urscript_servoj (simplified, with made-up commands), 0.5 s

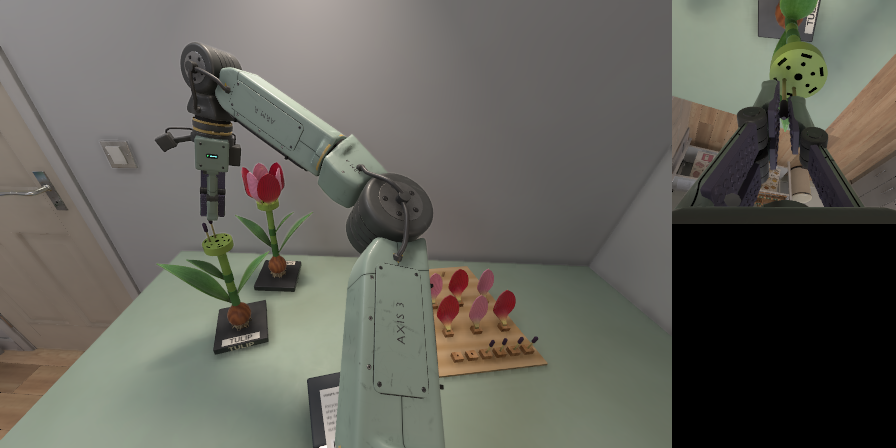R joints 1 115 -70 69 -61 108 -44, 618 372 348, -15 18 -97, -82 -57 2, 7. Torso joints 617. Base. Head 14 31. Camera 243 22 590, 83 21 -52, 24 -97 0
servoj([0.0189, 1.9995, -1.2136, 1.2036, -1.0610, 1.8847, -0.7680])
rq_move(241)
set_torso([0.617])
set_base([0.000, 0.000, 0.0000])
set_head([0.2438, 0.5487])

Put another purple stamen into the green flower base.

servoj([0.0317, 1.9878, -1.2145, 1.2306, -1.0632, 1.8724, -0.7608])
rq_move(246)
set_base([0.000, 0.000, -0.0001])
set_head([0.2416, 0.5493])
